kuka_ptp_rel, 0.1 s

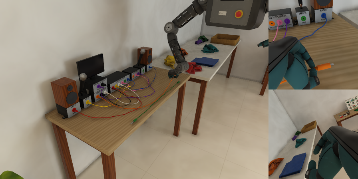R joints -33 46 -12 134 67 -15 26, 345 -98 369, 8 89 -44, 99 -2 15, 9, tips 18 30 106, 18 64 108, 7 43 75, -10 40 66. L joints -32 47 -78 91 -32 -91 -136, -101 378 46, 45 16 -88, 32 -95 -1, 0, tips 18 -36 106, 19 -53 108, 7 -44 67, -10 -41 59. Torso joints 612. Base. Camera -1373 -566 726, 57 68 -46, 76 -65 -1

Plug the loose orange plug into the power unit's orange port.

R: PTP_REL {A1 0.03, A2 -0.07, A3 -0.03, A4 -0.01, A5 -0.05, A6 -0.04, A7 0.01}
R: GRIP(9.0)
L: PTP_REL {A1 -1.27, A2 0.75, A3 1.33, A4 0.63, A5 2.00, A6 0.58, A7 3.27}
